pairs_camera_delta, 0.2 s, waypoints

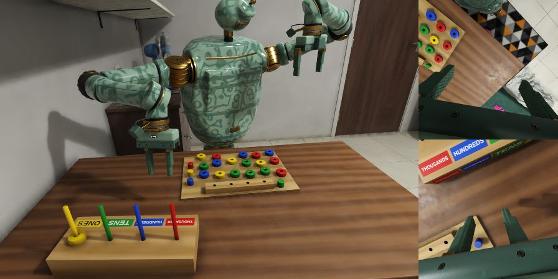R -142 90 680, 3 97 23, -98 -2 20, 46. L 370 -258 876, 6 91 42, 87 -25 42, 110. Camera 477, -5 -91 -42

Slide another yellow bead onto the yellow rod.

R: position x=+82 y=+3 z=+79 rotation rx=+4.0 ry=+18.2 rz=+7.2 | L: position x=-1 y=+0 z=-1 rotation rx=-0.1 ry=-0.7 rz=-0.3
